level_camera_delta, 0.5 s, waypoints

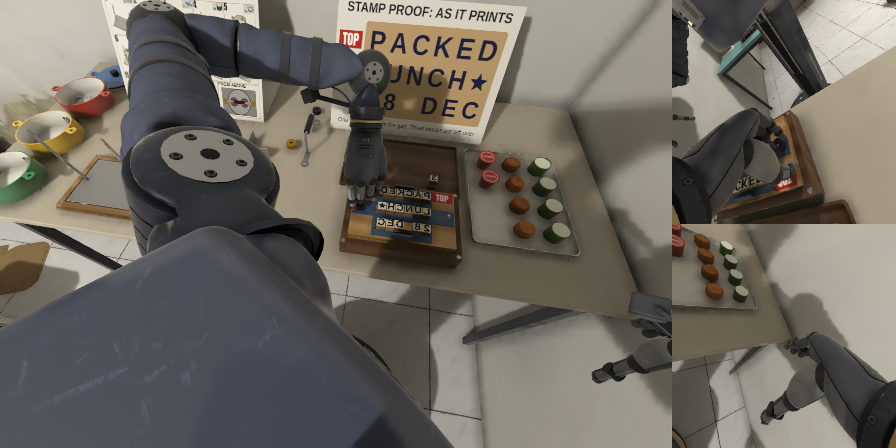R 420 437 40, 0 100 0, 83 0 56, 96, tips 15 -12 123, 21 106 124, 4 106 125, -13 107 122, -28 104 102. L 37 469 345, 0 100 0, 4 0 100, 22, tips 15 -22 124, 15 -75 126, 7 -43 74, -10 -40 66, -21 -39 60. Base. Head 56 60. Camera 548, 0 87 50, 100 0 0

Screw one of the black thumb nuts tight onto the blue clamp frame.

R500500500 L513501514500500500495t500500500i501510499m500500500r500500500l500500500 B500500500 E500500
